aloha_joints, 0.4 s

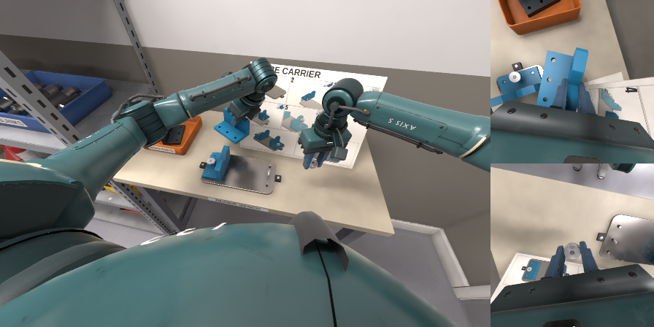R joints 83 23 -90 91 -96 88 -141, 473 -66 111, -1 -1 -100, -47 88 0, 29. L joints 69 22 -67 77 41 -109 -73, 575 203 123, 19 41 -89, 90 -43 -1, 18. Torso joints 445. Base. Head 18 51. Camera 102 23 517, 60 19 -78, 30 -95 0
[1.197, 0.387, -1.165, 1.341, 0.724, -1.900, -1.273, 0.16, 1.450, 0.407, -1.569, 1.580, -1.679, 1.536, -2.454, 0.26, 0.445, 0.000, 0.000, 0.000, 0.307, 0.894]

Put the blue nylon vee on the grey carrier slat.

[1.252, 0.323, -1.221, 1.279, 0.837, -2.008, -0.947, 0.00, 1.448, 0.408, -1.570, 1.581, -1.681, 1.534, -2.453, 0.00, 0.446, 0.000, 0.000, 0.000, 0.308, 0.894]
